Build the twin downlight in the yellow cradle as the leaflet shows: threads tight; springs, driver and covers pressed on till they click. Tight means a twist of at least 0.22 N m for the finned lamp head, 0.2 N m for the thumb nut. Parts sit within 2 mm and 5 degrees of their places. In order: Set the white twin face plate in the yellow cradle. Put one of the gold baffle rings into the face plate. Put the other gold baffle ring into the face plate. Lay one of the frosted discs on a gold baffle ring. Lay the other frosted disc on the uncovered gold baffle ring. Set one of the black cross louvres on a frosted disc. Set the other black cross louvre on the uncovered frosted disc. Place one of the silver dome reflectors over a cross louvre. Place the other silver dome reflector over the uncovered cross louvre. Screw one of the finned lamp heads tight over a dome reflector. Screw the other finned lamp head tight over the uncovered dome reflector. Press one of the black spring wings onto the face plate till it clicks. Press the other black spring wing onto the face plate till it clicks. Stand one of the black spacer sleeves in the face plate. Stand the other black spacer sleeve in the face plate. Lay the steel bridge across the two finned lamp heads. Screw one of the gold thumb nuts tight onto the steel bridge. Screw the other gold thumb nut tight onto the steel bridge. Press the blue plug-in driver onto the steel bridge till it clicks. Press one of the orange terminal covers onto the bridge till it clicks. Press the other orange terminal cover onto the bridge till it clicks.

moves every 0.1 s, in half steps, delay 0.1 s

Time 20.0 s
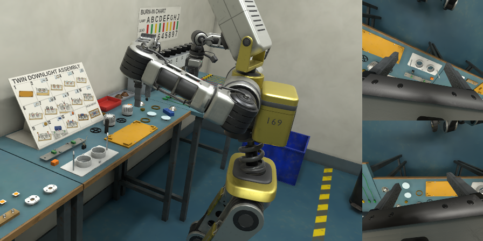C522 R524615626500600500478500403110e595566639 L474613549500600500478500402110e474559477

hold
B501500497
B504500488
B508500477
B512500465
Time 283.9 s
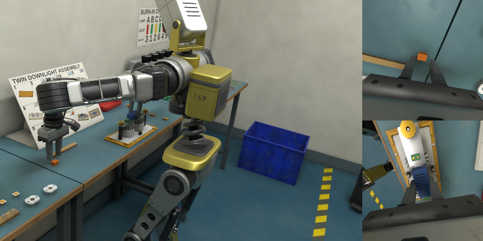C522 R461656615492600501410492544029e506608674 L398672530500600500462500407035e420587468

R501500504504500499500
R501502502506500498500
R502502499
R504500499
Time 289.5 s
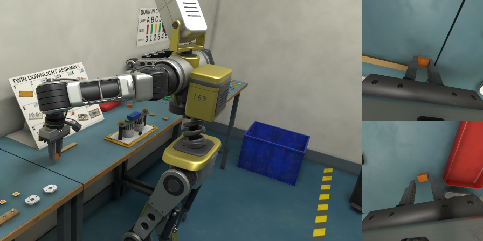C522 R446672701500600500400500502034e513602678 L400670532500600500463500407024e420587469

L560446575498452501500e475484544
L569466587499446498500e467490569
L573476592501444497500
L575476591502444499500
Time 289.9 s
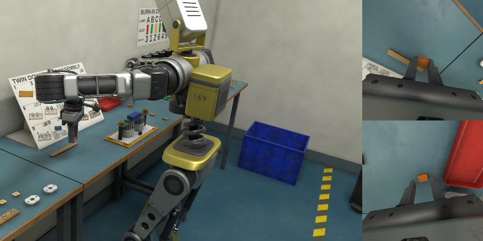C522 R446672701500600500400500502034e513602678 L413660549500600499499499400024e415584478

L575476591500444500500
L573474592500442500500
L573474592502442499500
L575476591502444499500e498500608
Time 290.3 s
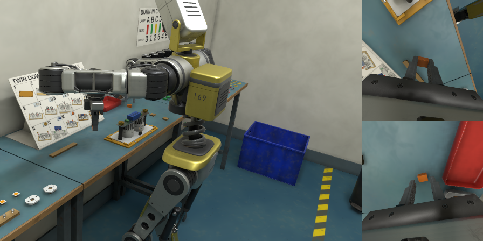C522 R446672701500600500400500502034e513602677 L429654569500600499540499408024e410585498

L575476591500444500500e506496614
L573474592501444502500e517498614
L569476587503444501500e524498604
L566480581502448499500
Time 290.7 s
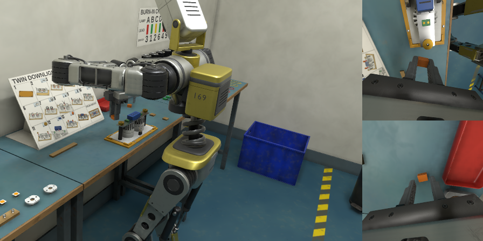C522 R446672701500600500400500502034e513602677 L443649586499600499570500429024e411585523

L553492563502458499500
L535506546502470499500
L518522523502484499500
L506530509
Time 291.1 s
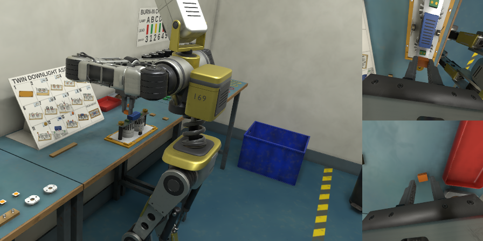C522 R446672701500600500400500502034e513602678 L455648601500600500590500456024e417586540

L501520502
hold
hold
L500510500
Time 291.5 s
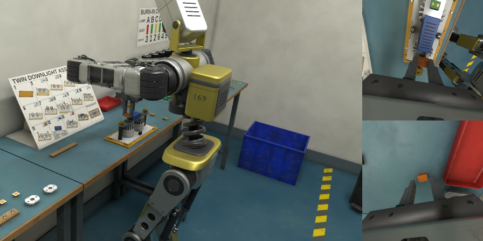C522 R446672701500600500400500502034e513602678 L456651602500600500590500457024e418588541

L498518501
L498516501
L500508500
L500508500
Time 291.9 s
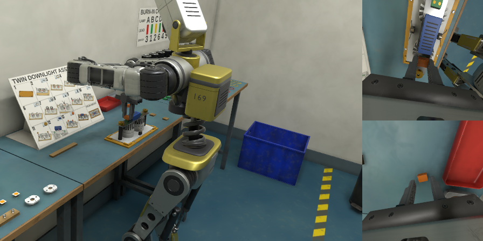C522 R446672701500600500400500502034e513602678 L455654602500600500590500456024e418589541

L500512500
hold
hold
hold
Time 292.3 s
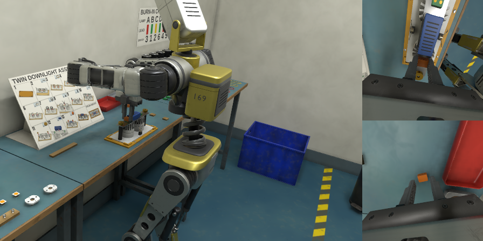C522 R446672701500600500400500502034e513602678 L455656602500600500590500456024e418590541

L500502500
L500506500
L500510500
L500512500
L500510500
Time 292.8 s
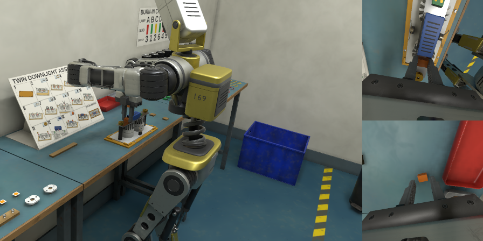C522 R446672701500600500400500502034e513602678 L455658602500600500590500456024e418591541

L502508499
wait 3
L502506499
L502502499
hold
L502500499
hold
L502502499
hold
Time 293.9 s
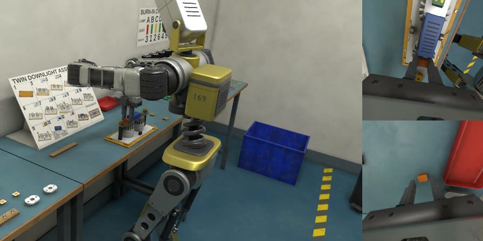C522 R446672701500600500400500502034e513602678 L455658602500600500590500457024e418591541

hold
L502502499500500500515
L502502499500500500510
hold
hold
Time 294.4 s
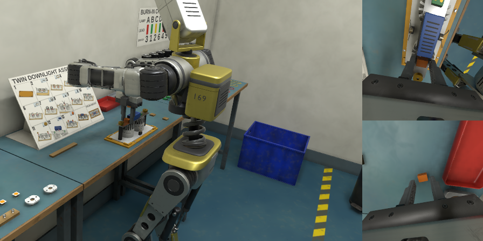C522 R446672701500600500400500502034e513602678 L456658602500600500590500457034e418591541

R500504500 L497486499
R500510500 L497464497
R497518499 L487452479
R497524499 L473456448
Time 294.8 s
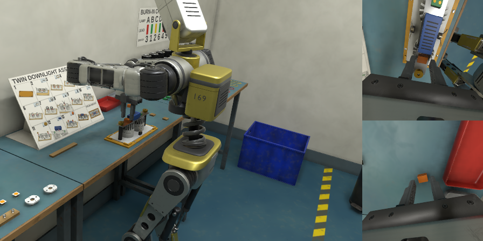C522 R446673701500600500400500502034e513603677 L455653601500600500590500456034e418589541

R499524498 L462470425
R502518499 L455490412
R501510502 L451502408
R498504501 L450504406
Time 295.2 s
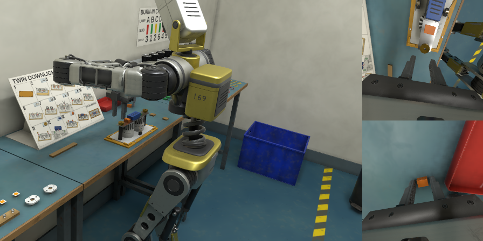C522 R446678701500600500400500502034e511605676 L446648584500600500590500457034e412585525

R499502498498500501466 L454504411
R500500500 L460504419
L467508438
L479518463
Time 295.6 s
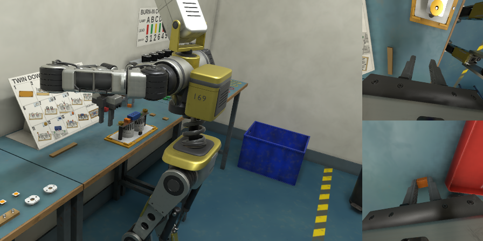C522 R446678701500600499400500502024e511605676 L438649568500600501590500456034e410585502

L492520484
hold
L500502500498500501500
hold
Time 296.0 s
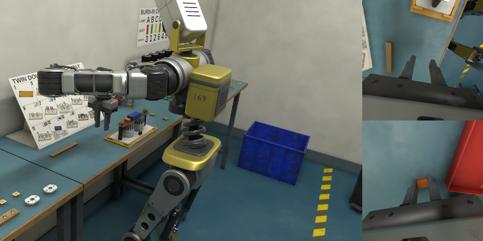C522 R446678701500600499400500502024e511605676 L435652562500600500590500456034e410586495

hold
R501472497
R503444490
R510428466500504500500 L500500500
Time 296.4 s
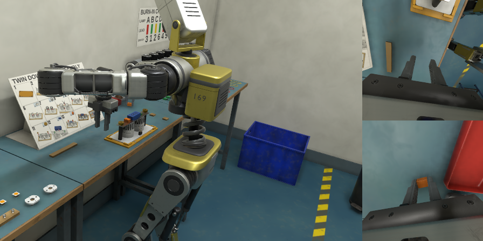C522 R446676701500600499400500502024e512604677 L435652563500600499590500456034e410586496

R519430439500510500500e546466518
R525444415500514500500
R531464398497518499500
R532474391497518499500
